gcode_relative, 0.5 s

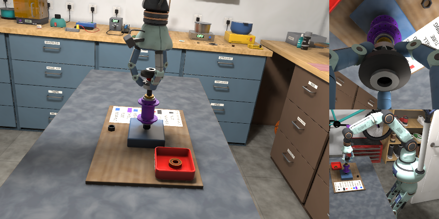R 561 93 1035, -1 -1 -100, -44 90 0, 29, tips 0 -22 146, 19 11 146, -21 12 145. Base. Camera 606 -622 1271, 0 92 -40, 99 4 9

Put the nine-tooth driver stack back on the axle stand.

G91 G1 X-0.1 Y0.0 Z-18.4 A0.0 B0.0 C0.0 S14.6
M100 (thumb) 0.0 -10.3 4.8
M100 (index) 13.7 7.4 8.0
M100 (middle) -12.4 7.4 6.9
